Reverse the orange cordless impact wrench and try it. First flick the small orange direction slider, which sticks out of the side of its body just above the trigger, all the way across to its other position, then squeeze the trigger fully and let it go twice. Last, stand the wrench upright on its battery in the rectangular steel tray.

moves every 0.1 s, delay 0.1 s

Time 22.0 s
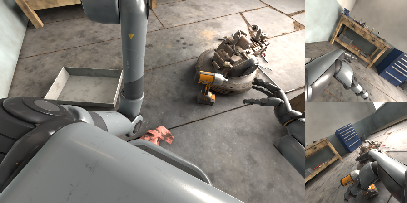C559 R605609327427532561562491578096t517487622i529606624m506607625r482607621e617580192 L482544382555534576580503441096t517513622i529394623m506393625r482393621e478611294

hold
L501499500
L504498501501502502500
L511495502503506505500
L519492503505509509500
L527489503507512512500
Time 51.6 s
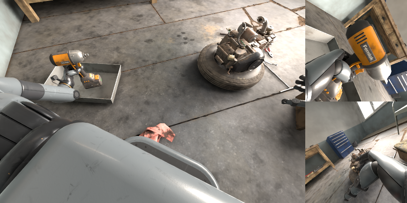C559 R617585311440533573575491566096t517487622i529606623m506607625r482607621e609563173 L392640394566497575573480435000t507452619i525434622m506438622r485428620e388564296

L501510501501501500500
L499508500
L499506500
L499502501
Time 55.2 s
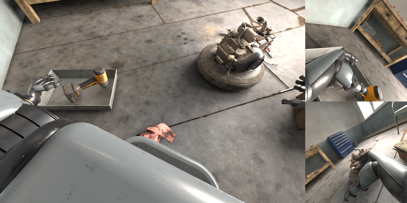C559 R617585311440533573575491566096t517487622i529606623m506607625r482607621e609563173 L371629359565523573576480438081t517502624i528405625m506404624r483403621e386533293

hold
L500500500
hold
hold
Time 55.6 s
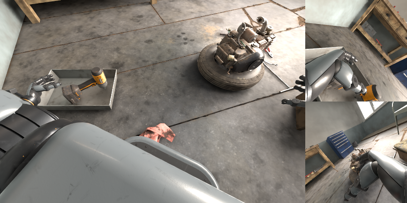C559 R617585311440533573575491566096t517487622i529606623m506607625r482607621e609563173 L371629359565523573576480438081t517502624i528405625m506404624r483403621e386533293

hold
L500500500
L500501499500501502500t500495500i500504500m500506500r500504500
L502502496500502506500t500489500i499510500m500511500r501510500
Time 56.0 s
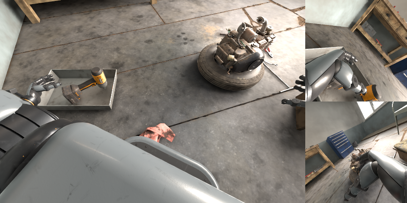C559 R617585311440533573575491566096t517487622i529606623m506607625r482607621e609563173 L371629359565524572576481438080t517502624i528405625m506405624r483404621e386533293

L503503492500503510500t500489500i499511500m500512500r501511500
L504503490500504512500t500489500i499510500m500512500r501511500
L505504489499505514500t500490500i499511500m500511500r501511500
L506505488499506516500t500491500i499509500m500505500r501510500
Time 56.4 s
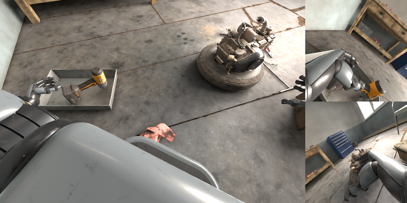C559 R617585311440533573575491566096t517487622i529606623m506607625r482607621e609563173 L373631354564535569575494434052t517488624i527419625m506420625r484418621e386532293

L506505487500506517500t500498500i500505500m500505500r500505500
L506505487500506517500t500498500i500502500m500502500r500503499
L507505486500506517500t500500499i500502500m500501500
L507505487500506517500t500492499i500506499m500502500r500501500
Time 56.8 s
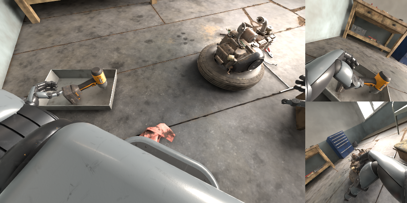C559 R617585311440533573575491566096t517487622i529606623m506607625r482607621e609563173 L375634349558551563568512427043t517484624i526425625m506425625r485425621e387531293

L507506487499506517500t500499500i500501500m500501500
L507506487499506517500t500499500i500499500
L507506486500506517500m500499500
L507506486500506517500
